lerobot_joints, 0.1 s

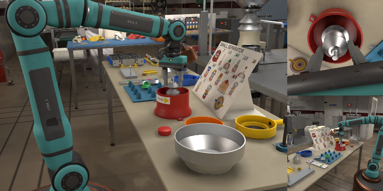R joints 9 -11 114 0 77 -33, 528 -75 122, 0 0 -100, -40 91 0, 57. Camera -234 -986 445, 53 79 -30, 83 -56 -3
{"j1.pos": 9.0, "j2.pos": -11.4, "j3.pos": 114.1, "j4.pos": -0.2, "j5.pos": 77.2, "j6.pos": -32.9, "grip.pos": 52}

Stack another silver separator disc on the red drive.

{"j1.pos": 9.1, "j2.pos": -11.1, "j3.pos": 116.1, "j4.pos": -0.2, "j5.pos": 74.8, "j6.pos": -32.9, "grip.pos": 47}
